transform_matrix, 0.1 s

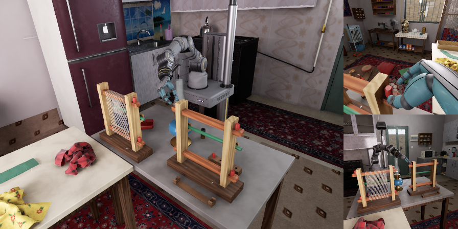R 644 312 1130, 0 70 -72, 100 -1 -1, 17, tips 13 18 105, 12 60 106, 5 36 62. Base. Camera 1285 913 1532, -64 -61 -47, -67 74 -4
matrix: 0.015 1.000 -0.003 0.644 0.717 -0.009 0.697 0.312 0.697 -0.012 -0.717 1.130; gripper: 0.017; thumb: 0.013 0.018 0.105; index: 0.012 0.060 0.106; middle: 0.005 0.036 0.062
base: 0.000 0.000 0.000

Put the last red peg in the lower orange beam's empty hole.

matrix: 0.046 0.999 0.017 0.625 0.680 -0.044 0.732 0.320 0.732 -0.022 -0.681 1.147; gripper: 0.018
